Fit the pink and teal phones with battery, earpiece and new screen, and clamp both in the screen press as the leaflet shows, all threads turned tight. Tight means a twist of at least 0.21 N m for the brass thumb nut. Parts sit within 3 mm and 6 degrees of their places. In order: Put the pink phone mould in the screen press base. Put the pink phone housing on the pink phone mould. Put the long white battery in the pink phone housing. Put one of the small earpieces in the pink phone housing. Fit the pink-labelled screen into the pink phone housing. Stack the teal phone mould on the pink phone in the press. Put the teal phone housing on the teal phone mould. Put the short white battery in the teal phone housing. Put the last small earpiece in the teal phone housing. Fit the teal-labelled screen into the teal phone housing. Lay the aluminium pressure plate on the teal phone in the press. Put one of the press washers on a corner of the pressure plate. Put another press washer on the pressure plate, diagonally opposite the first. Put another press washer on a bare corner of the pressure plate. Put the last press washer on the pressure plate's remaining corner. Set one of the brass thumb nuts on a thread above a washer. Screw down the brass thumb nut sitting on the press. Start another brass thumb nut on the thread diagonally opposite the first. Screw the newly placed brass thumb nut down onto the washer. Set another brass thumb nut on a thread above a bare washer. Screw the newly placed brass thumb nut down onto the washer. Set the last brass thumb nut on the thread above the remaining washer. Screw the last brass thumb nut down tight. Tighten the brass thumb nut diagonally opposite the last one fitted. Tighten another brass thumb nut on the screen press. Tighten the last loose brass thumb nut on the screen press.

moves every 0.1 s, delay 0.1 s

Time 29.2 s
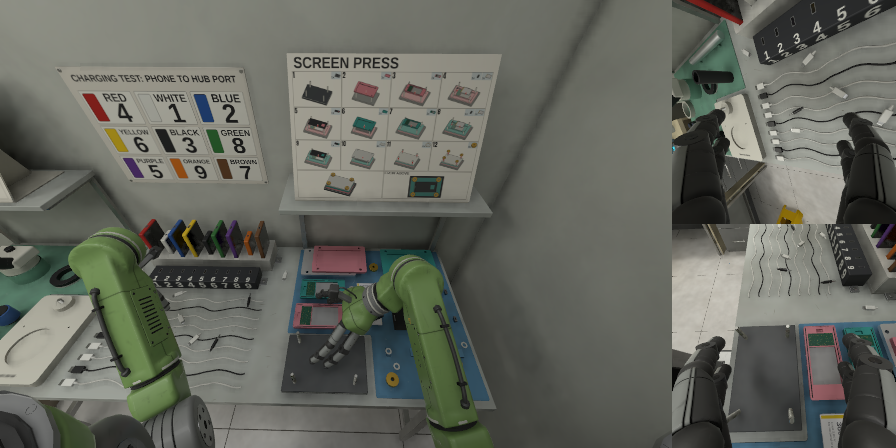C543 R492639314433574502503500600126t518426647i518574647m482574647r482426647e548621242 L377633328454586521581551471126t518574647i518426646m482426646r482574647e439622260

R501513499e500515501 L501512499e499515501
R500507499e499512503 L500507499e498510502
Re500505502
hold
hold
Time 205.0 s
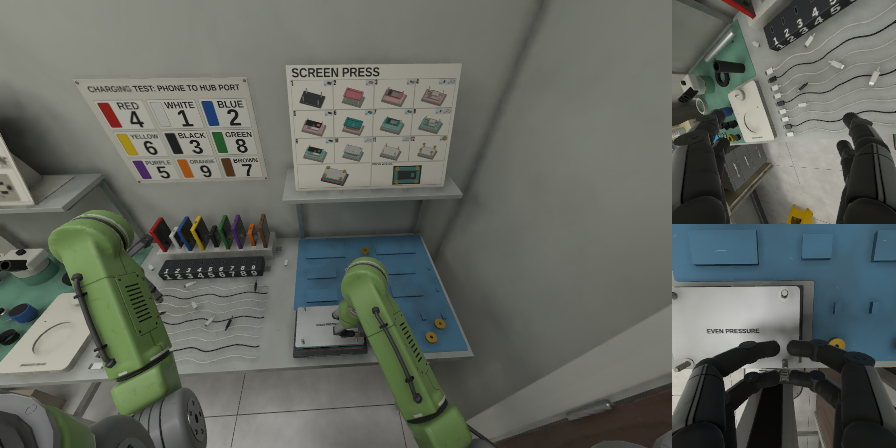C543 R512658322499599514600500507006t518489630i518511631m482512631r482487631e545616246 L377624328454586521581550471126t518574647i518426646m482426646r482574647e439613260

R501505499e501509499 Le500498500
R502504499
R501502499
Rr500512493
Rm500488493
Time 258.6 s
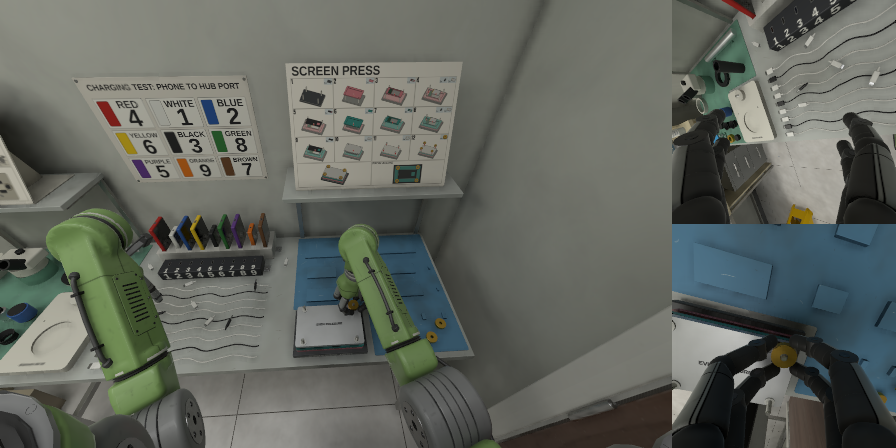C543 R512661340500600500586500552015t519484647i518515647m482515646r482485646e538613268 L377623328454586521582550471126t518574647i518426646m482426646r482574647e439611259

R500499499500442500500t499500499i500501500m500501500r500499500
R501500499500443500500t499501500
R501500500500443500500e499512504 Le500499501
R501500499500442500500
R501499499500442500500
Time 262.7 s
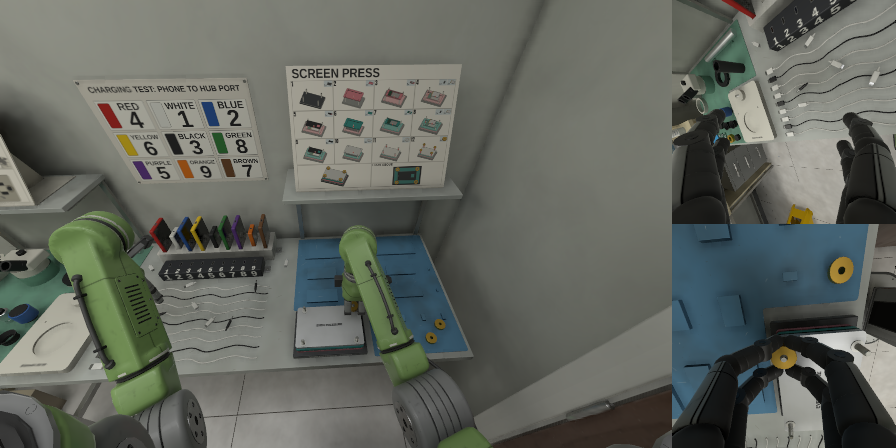C543 R512663340500600500479500402000t519492646i518508645m482509645r482491645e537620270 L377624328454586521581550471126t518574647i518426646m482426646r482574647e439613260

R501499499501557500500i500499499m500499499r501500500
R500499499500558500500t500501500i500499500m500499500r500499501
R500500499500558500500i500499500m500499500
R501500499500558500500i501500500
R501500499500558500500m501500500r500499500
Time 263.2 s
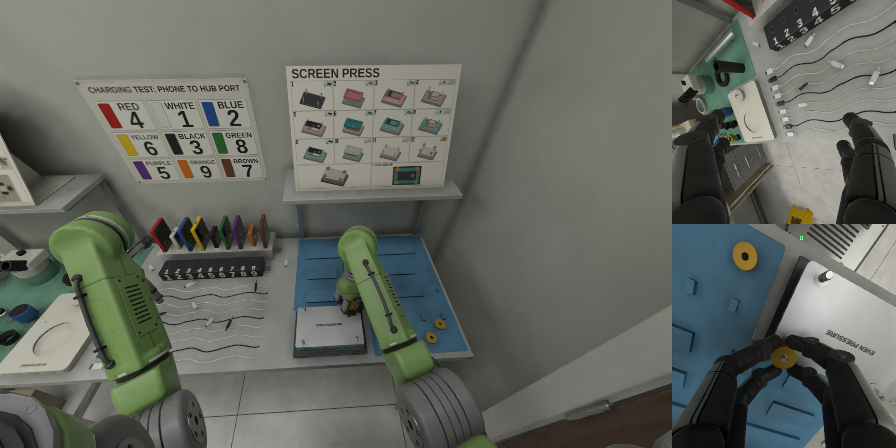C543 R511663340501600500405501470003t519491647i518510646m482510646r482490646e538614269 L377624328454586521581550471126t518574647i518426646m482426646r482574647e439613260

R501500499500558500500t499501499i500501500e501493499
R500500499500558500500e500498500
R501500499500557500500r500498500
R501500499500557500500i500499500m500498500r501500500e500501500 Le500499500
R501500499501558500500t500505498i500495498m500494498r500505498
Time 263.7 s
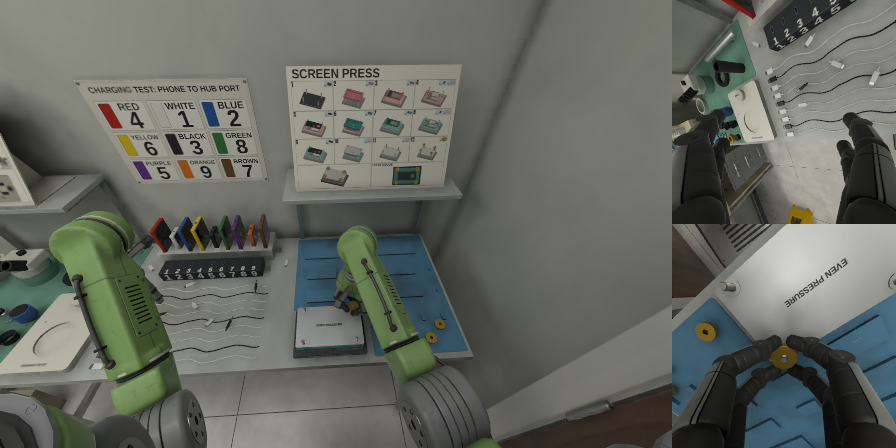C543 R512663340500600499426501567004t518490646i518510646m482511646r482489646e538611268 L377624328454586521581550471126t518574647i518426646m482426646r482574647e439613260

R501499499501558500500t500507497i500492497m500491496r500508497
R501499499500558500500
R501499499500558501500t500505498i500494498r500506498
R501499499501558500500i500495498m500494498r500504499
R501499499501558500500t500504499i501496498r501503499
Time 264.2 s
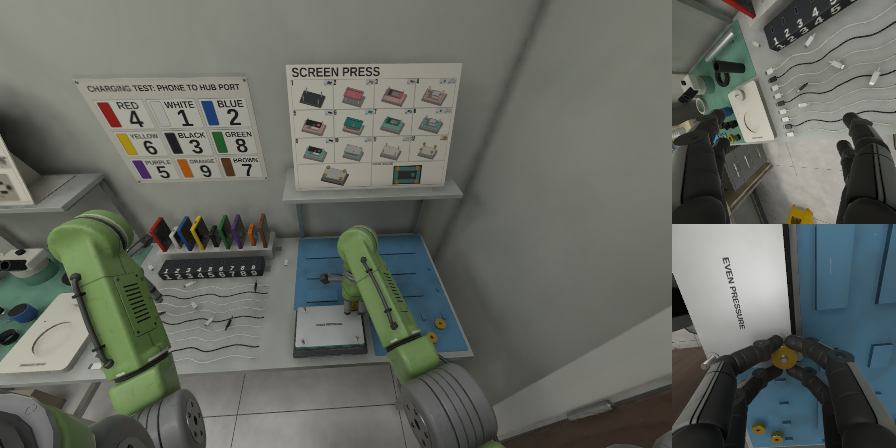C543 R512662340500600500523500597001t519492646i518509645m482510645r482491645e538606267 L377623328454586521582550471126t518574647i518426646m482426646r482574647e439612259

R501499499500558500500t499503499i501497499m501496498
R501499499500558500500m501496498r501502499
R501499499500558500500t499502499i501498499m501497499r501500500
R501499499501558500500t500501500i501499500m501498500
R501499499500554500500i501500500m501499500r501499500
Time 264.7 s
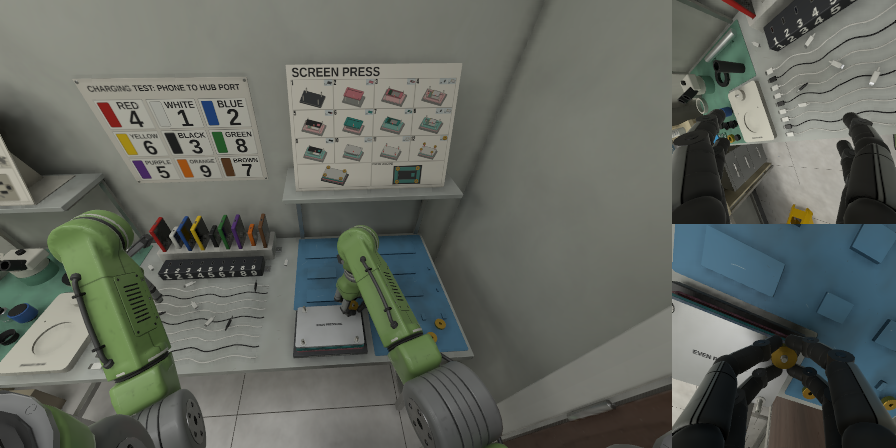C543 R512662340500600500596500528002t518491646i518509646m482510646r482490646e538605267 L377624328454586521582550471126t518574647i518426646m482426646r482574647e439612259

R501500498500534500500i501500500m501499499r501499500
R501500499500513500500i501500500r501499500
Rt500501499i501501500
Ri501501500m501500500
Rt500496499i500503499m500503499r500497499
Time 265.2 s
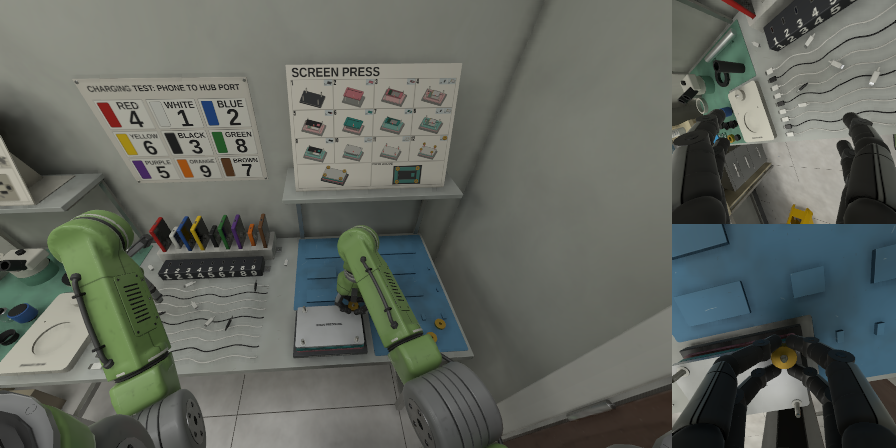C543 R512662340500600500599500487004t519490646i518510646m482511646r482489646e538604267 L377624328454586521582550471126t518574647i518426646m482426646r482574647e439612260

Rt500496499
Rt500496499
Rt500494500i500503500m500503500r500497500
Rt500492501i500504500m500504500r500496500
Ri500504500m500505500r500495500
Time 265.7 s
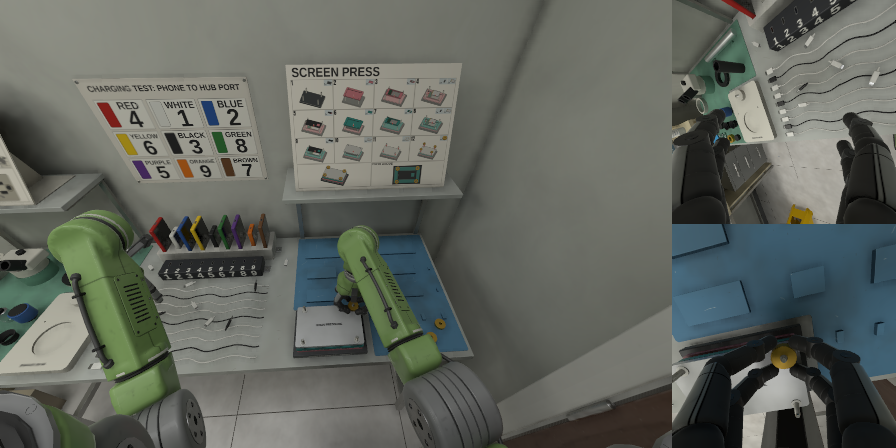C543 R512662340500600500599500487016t519483646i518514645m482515645r482485645e538604267 L377623328454586521582550471126t518574647i518426646m482426646r482574647e439612260

Ri500505501m500506501r500494501
Ri500506502m500505502
Rm500503501
Rm500501501r500499501
Ri500501500
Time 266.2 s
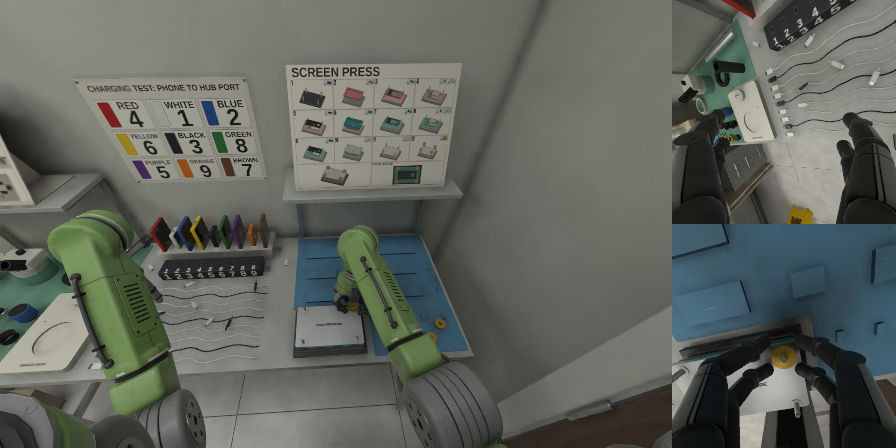C543 R512662340500600500599500487026t519479646i518521647m482521646r482479646e538604267 L377624328454586521582550471126t518574647i518426646m482426646r482574647e439612260

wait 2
Ri500501500
Rr500499500
Rt500494500i500506500m500506500r500494500
Rt500488500i500511500m500512500r500488500
Rt500484500i500516500m500517500r500484500
Rt500482500i500518500m500518500r500481500
Rt500482500i500519500m500519500r500481500
Rt500483500i500519500m500519500r500481500
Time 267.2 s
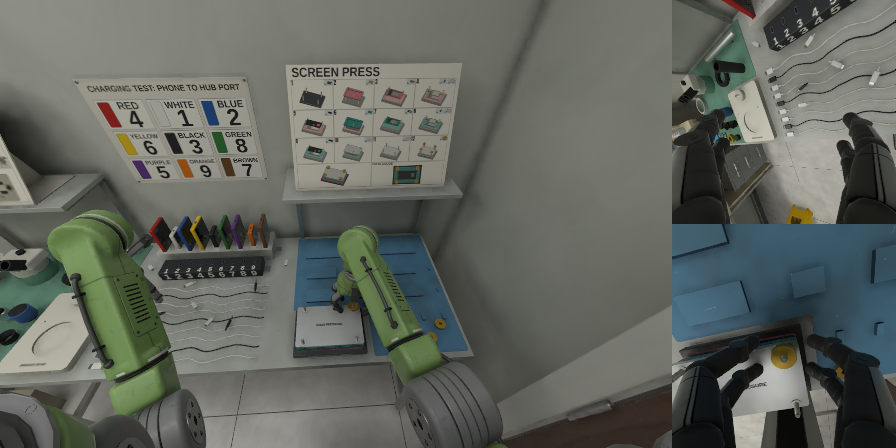C543 R512662340500600500599500487063t519460646i518539647m482539647r482461647e538604267 L377624328454586521582550471126t518574647i518426646m482426646r482574647e439612260

Rt500484500i500519500m500519500r500481500
Rt500482500i500518500m500518500r500483500
Rt500482500i500514500m500517500r500486500
Rt500488501i500511500m500515500r500486500
Ri500510499m500509499
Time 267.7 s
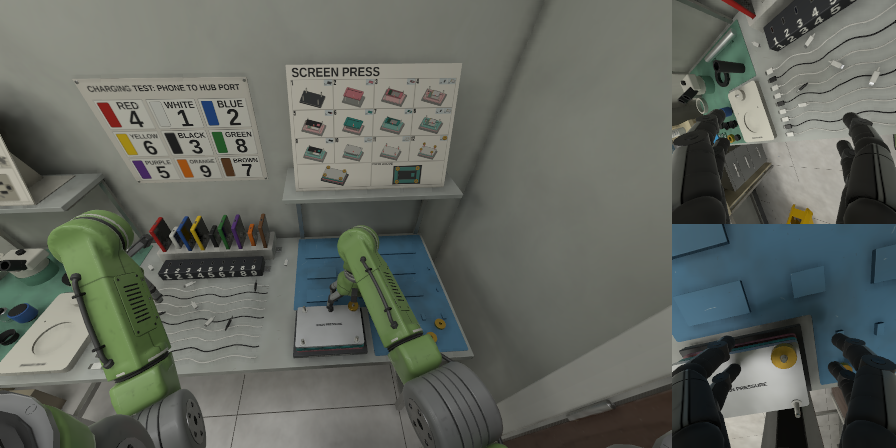C543 R512662340500600500599500487118t519431647i518566647m482568647r482434647e538604267 L377624328454586521582550471126t518574647i518426646m482426646r482574647e439612260

Rt499497500
Rt499497500
Rt500498499
R501497499500499500500t500509499i500494500m500494500r500505499
R501492498500498500500t500512499i500488500m500488500r500511499
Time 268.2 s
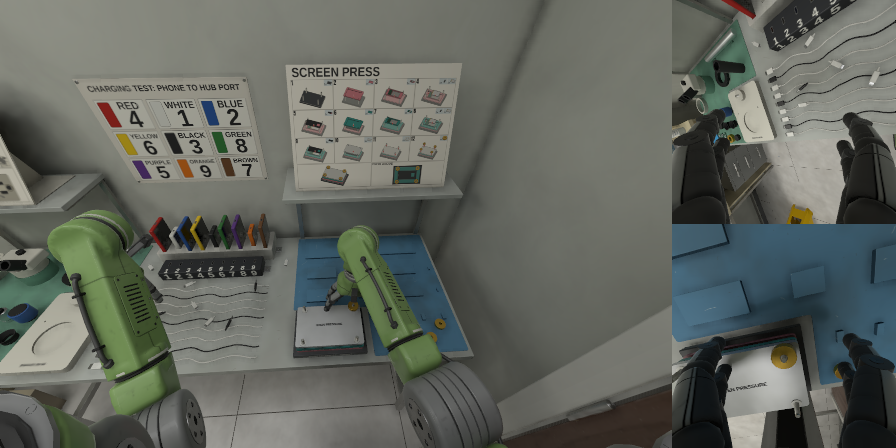C543 R512662340500600500599500487126t518426647i518574646m482573646r482427647e538604268 L377624328454586521582550471126t518574647i518426646m482426646r482574647e439612260

R502488498501493500500t500511499i500488500m500488500r500511499e500506500 Le500499500
R503486496501484500500t500508500i500489500m500488500r500511500e501511499 Le500498500
R506487495500476500500t500506500i500488500m500488500r500512500e501514499 Le500498500
R507490494500469500500t500505500i500488500m500488500r500513500e502516499 Le500499499
R509494493500465500500t500505500i500488500m500488500r500512500e503513497
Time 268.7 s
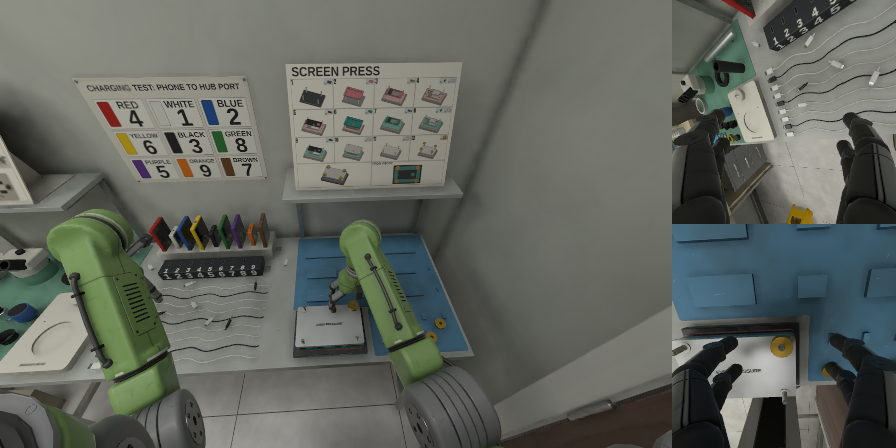C543 R513656339500600501599500514096t518443647i518555647m482554647r482445647e539610267 L377623328454586521582550471126t518574647i518426646m482426646r482574647e439611259

R510495492500464500500t500506500i500488500m500488500r500512500e504509496 Le499500501
R510495492500464500500t500508500i500488500m500488500r500512500e504505496
R510495491500464500500t500509500i500488500m500488500r500512500e504504496
R511496491499464500500t500509500i500488500m500488500r500512500e504506496 Le499501501
R511497491499464500500t500509500i500488500m500488500r500512500
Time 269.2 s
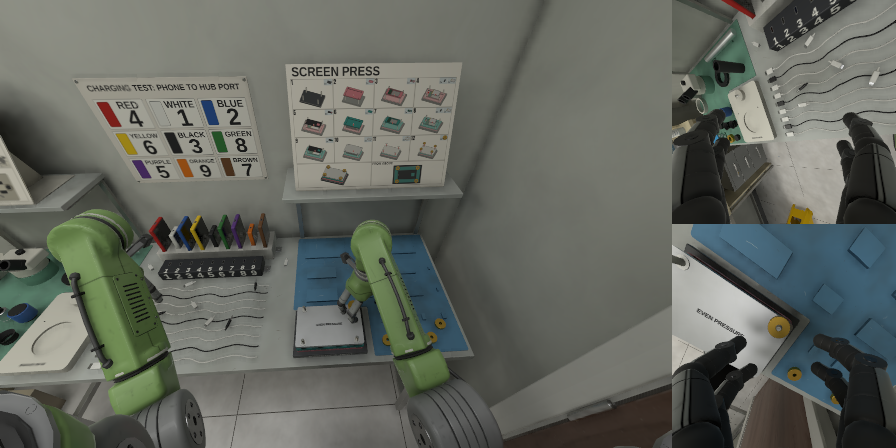C543 R518653335499600501569500572068t518454647i518538647m482537647r482462646e541613263 L377623328454586521582550471126t518574647i518426646m482426646r482574647e439611260

R511499492500464500500t500509500i500488500m500488500r500512500
R512500491500464499500t500512500i500490500m500495500r500510500
R512500491499464499500t500512500i500495500m500495500r500505500
R511501490499464499500t500512500i500496500m500496500r500504500
R511502491500464500500t500501500i500497500
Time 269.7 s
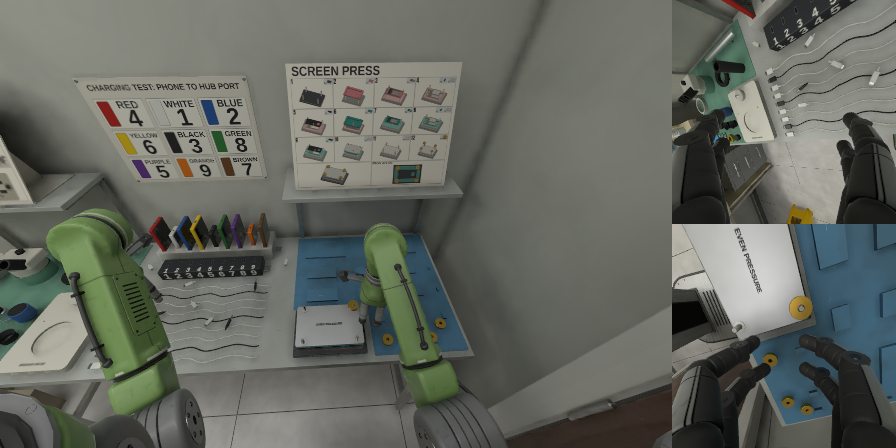C543 R524653330499600500509500600038t518470647i518524647m482525647r482476647e543617260 L377623328454586521582550471126t518574647i518426646m482426646r482574647e439611260

R512503491500464500500t500503499i500491498m500490498r500509498e504504491
R511504491500464499500t500504500i500499500m500499500r500501500e504501490
R510506491500464499500t500505499i500496499m500496499r500503499
R510507491500464500500t500508498i500493497m500492497r500508497
R510507492499464500500t500502501i500503501m500503501r500497501e503505493
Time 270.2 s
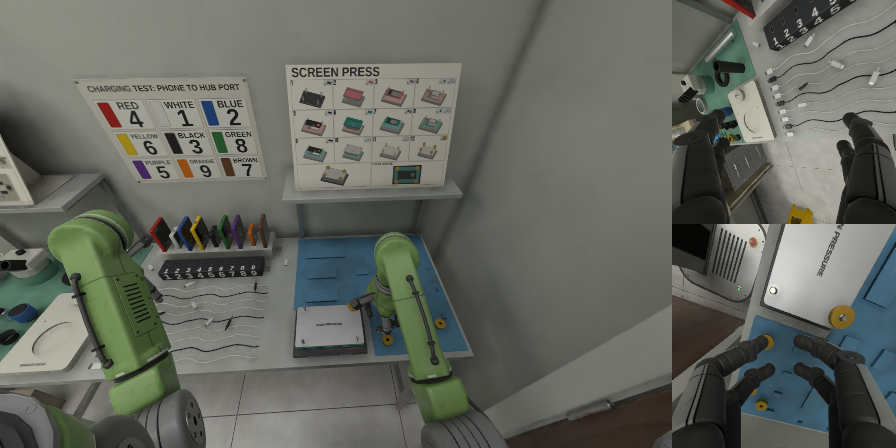C543 R529656326500600501446499584026t518477646i518518646m482519646r482481646e545620255 L377623328454586521582550471126t518574647i518426646m482426646r482574647e439612260

R509508492500463499500t500500501i500505501m500505501e503502492
R508510492500463500500e503503490
R508512492500464500500e503505491
R507512493500464500500e502504491
R506514494500466500500e502503492
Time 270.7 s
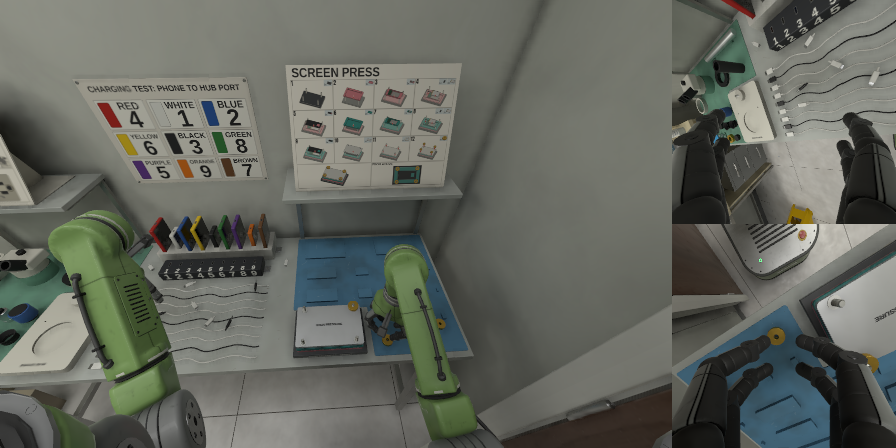C543 R533661322500600500406500533028t518478647i518522646m482522646r482478647e547622250 L377623328454586521582550471126t518574647i518426646m482426646r482574647e439612260

R504515495500471500500e502505492
R503515496500479500500
R502512498500488500500
R501507499
R501504499
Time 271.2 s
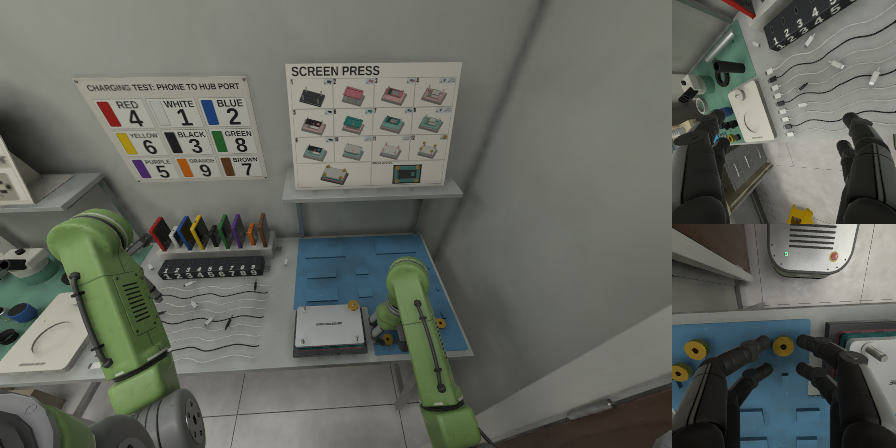C543 R535668321500600500400500495028t518478647i518522646m482522646r482478647e548625248 L377623328454586521581550471126t518574647i518426646m482426646r482574647e439611260

hold
hold
hold
R500500499
R500500499500499500500
hold
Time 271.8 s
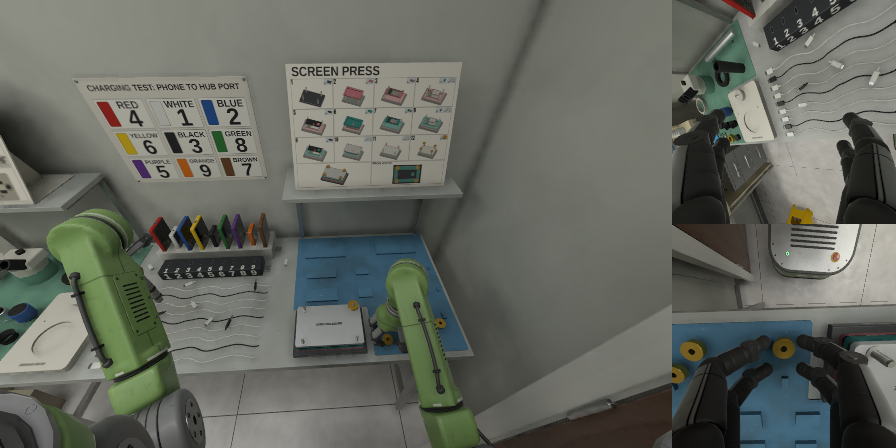C543 R535668321500600500400500494028t518478647i518522646m482522646r482478647e548625248 L377623328454586521581550471126t518574647i518426646m482426646r482574647e439611260

hold
R501503499
R501507499
R500509499
R500510499501500500500
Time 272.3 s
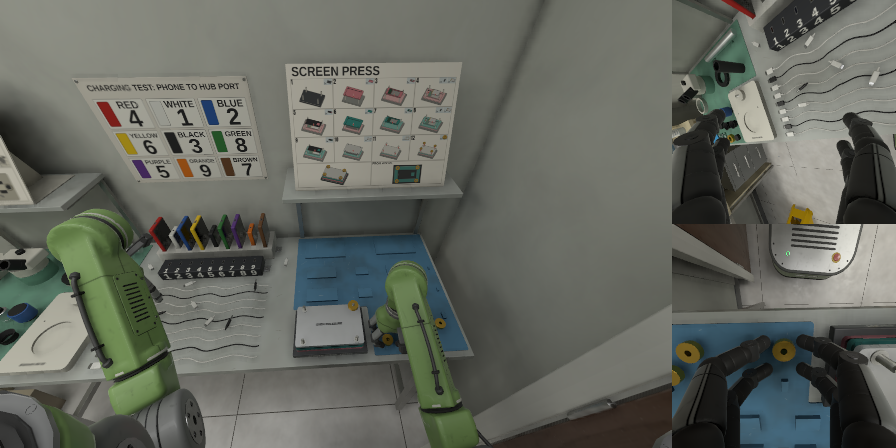C543 R535671321500600499400500494028t518478647i518522646m482522646r482478647e548627247 L377623328454586521581550471126t518574647i518426646m482426646r482574647e439611260

R500509499
R501506499
R500503499
R501501499
hold
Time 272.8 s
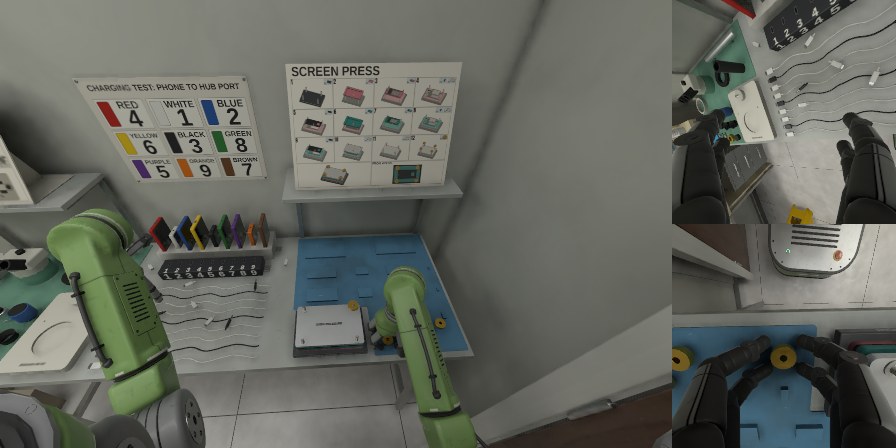C543 R535674321500600500400500494028t518478647i518522646m482522646r482478647e548629246 L377623328454586521581550471126t518574647i518426646m482426646r482574647e439611260

hold
Rt500503500i500498500m500498500r500503500
Rt500508500i500492500m500492500r500509500
Rt500504500i500497500m500497500r500503500
Rt500504499i500493498m500493498r500507498
Rt500502500i500498500m500498500r500503500
Rt500504500i500496500m500496500r500505500
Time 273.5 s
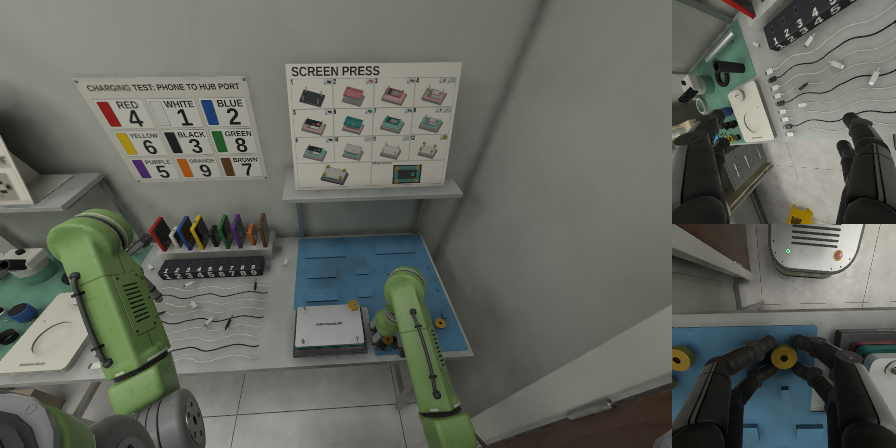C543 R535674321500600500400500494016t518484646i518516646m482516646r482485646e548629246 L377623328454586521581550471126t518574647i518426646m482426646r482574647e439611260

Rm500498501
Rt500504500i500496500m500496500r500503500
Rt500502499i500497499m500497499r500505498
Rt500506497i500492496m500491496r500510495
Ri500491496m500490496r500511495
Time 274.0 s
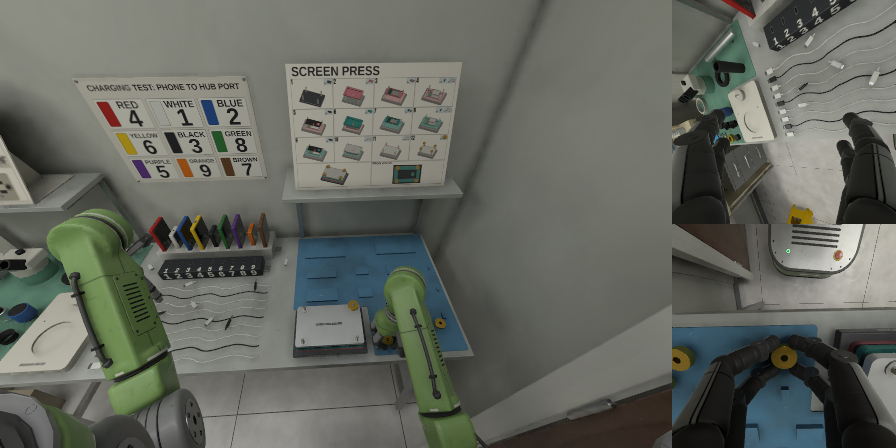C543 R535674321500600500400500494007t518488646i518512646m482513646r482488646e548629246 L377623328454586521581550471126t518574647i518426646m482426646r482574647e439611260

Rt500503499i500494498m500493497r500508497
Rt500503499i500494498m500493497r500508497
hold
hold
R500496499
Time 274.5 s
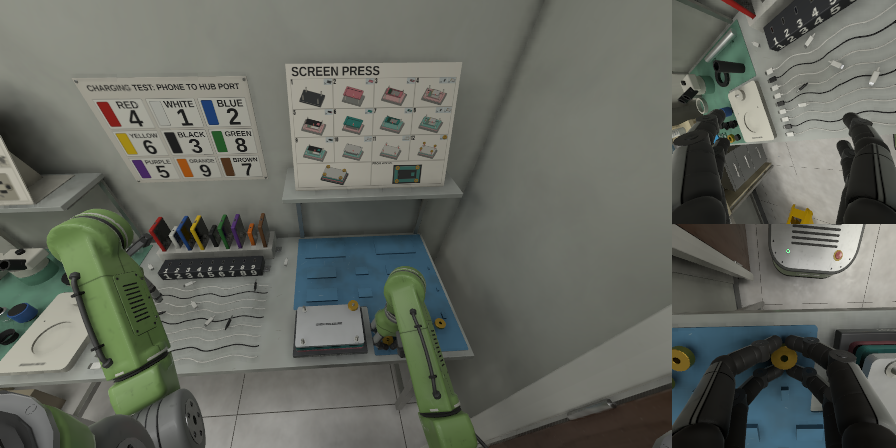C543 R535674321500600500400500494002t519491645i518509645m482509645r482491645e548629246 L377623328454586521581550471126t518574647i518426646m482426646r482574647e439611260

R500491499500499500500
R498485497500494500500
R495479495500487500500
R491476491500476500500
R486475488500468500500i500494497
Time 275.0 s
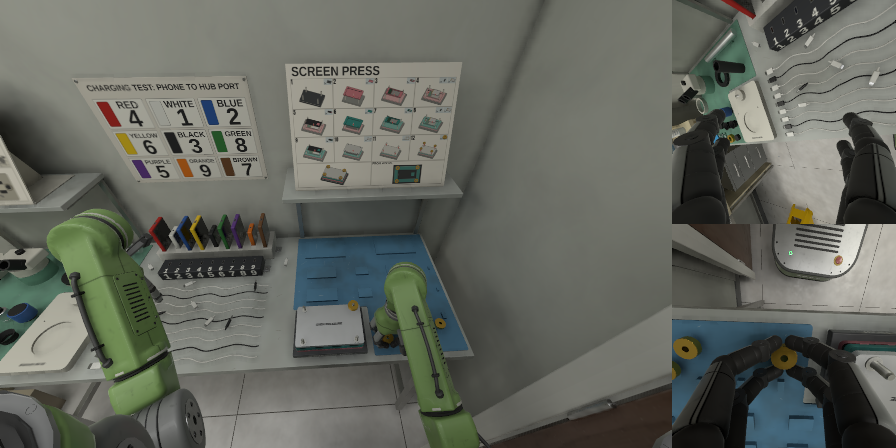C543 R534667319500600501402500481002t519491645i518509645m482509644r482491645e548625246 L377623328454586521581550471126t518574647i518426646m482426646r482574647e439611260

R483477487499464500500t500505498i500492497m500492497r500510496
R480479487499462500500i500491496m500490496r500511495
R478482488499461500500t500506497i500490495m500490495r500512494
R476485488499462499500
R474488489499462499500
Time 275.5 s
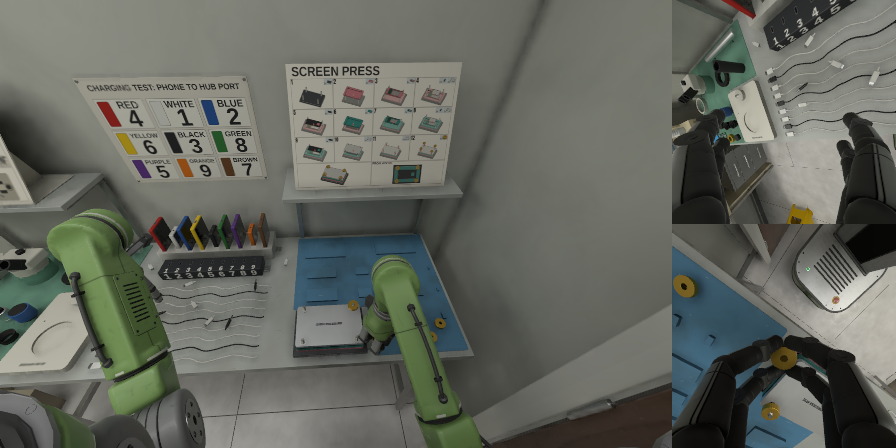C543 R523656313501600500436500423000t519492644i518508644m482508644r482492645e547620245 L377623328454586521581550471126t518574647i518426646m482426646r482574647e439611260

R472490490499462500500i500491496m500491496
R470492491500462500500
R468495491500463500500
R467497492500463500500
R466498494500462500500
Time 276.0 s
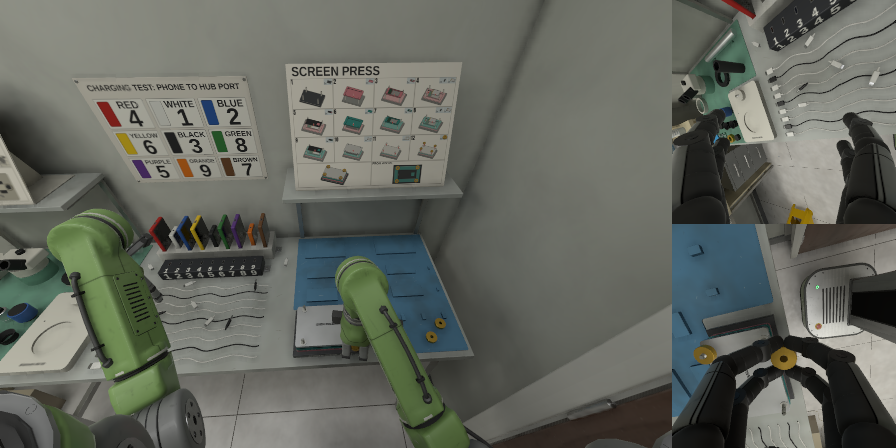C543 R507652309502600500499500400000t519492644i518508644m482508644r482492645e543617247 L377623328454586521581550471126t518574647i518426646m482426646r482574647e439611260

R466499495500462500500
R467500496500463501500
R468500498499463501500
R469499499499462501500
R471498501500462502500
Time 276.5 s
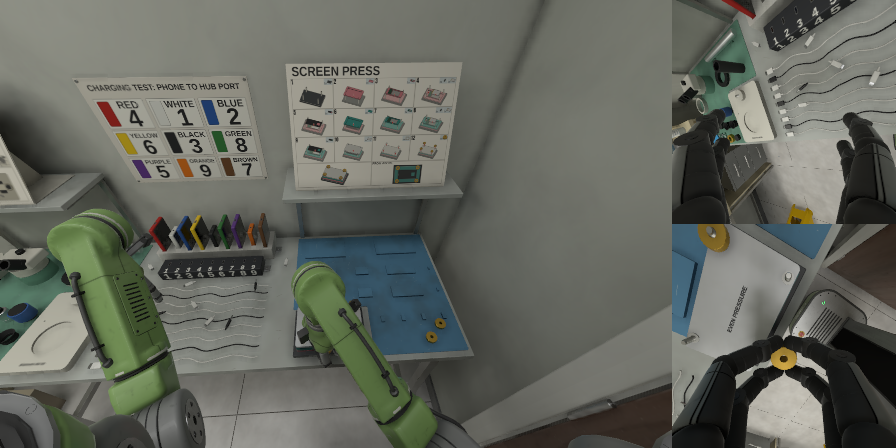C543 R490652307502600501564499423000t519492644i518508644m482508644r482492645e535617253 L377623328454586521581550471126t518574647i518426646m482426646r482574647e439611260

R473498502500463502500
R477499502499467501500
R482502502499473501500e490497508
R490504501500483501500e496499504
R496505500500492501500
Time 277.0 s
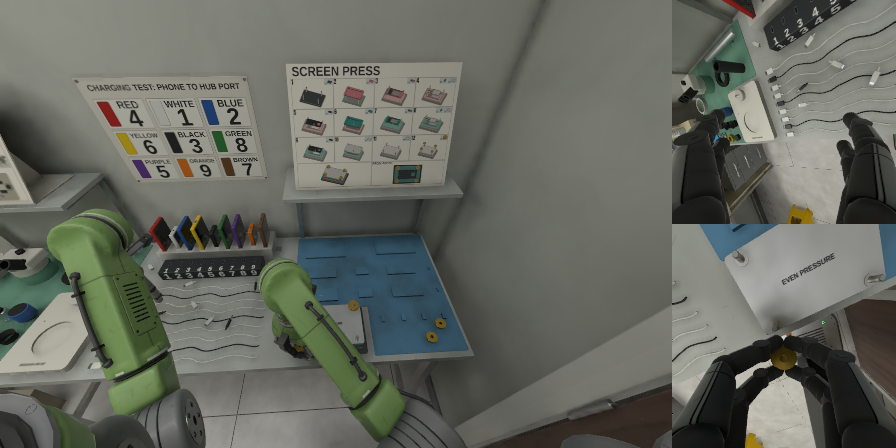C543 R477653308501600500596499471000t519492644i518508644m482508644r482492645e528617258 L377623328454586521582550471126t518574647i518426646m482426646r482574647e440611259

R500504499t499503498i500493497m500493497r500509496
R501502499501500501500t499501499i500496498m500496498r500507497
R501500499501500501500
hold
hold
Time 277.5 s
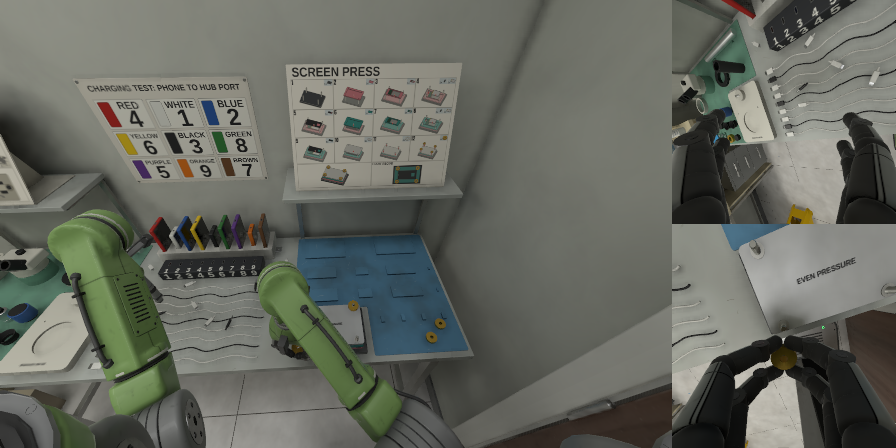C543 R476655308500600500597500476001t519491644i518508644m482509644r482492645e528618258 L377623328454586521582550471126t518574647i518426646m482426646r482574647e439611260

hold
R502500505e498497503
R504501511e499496507
R505502513e499496508
R505503512500500500500
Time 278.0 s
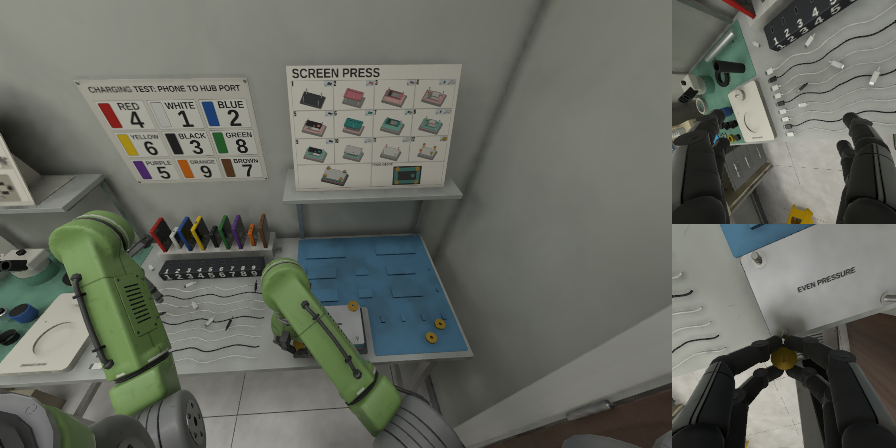C543 R477656312500600500597500475001t519491644i518508644m482509644r482492645e528618260 L377624328454586521582550471126t518574647i518426646m482426646r482574647e440612259

R504502508
R503502504
R501501501
hold
hold
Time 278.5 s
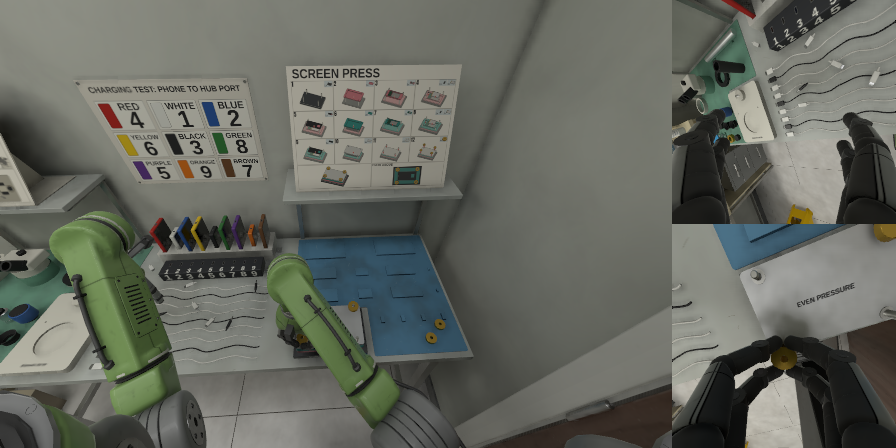C543 R478658315500600500597500475001t519491644i518508644m482509644r482492645e528618261 L377624328454586521582550471126t518574647i518426646m482426646r482574647e440612259

hold
R500501498
R500502498
R501503499
R501503499
R501503499
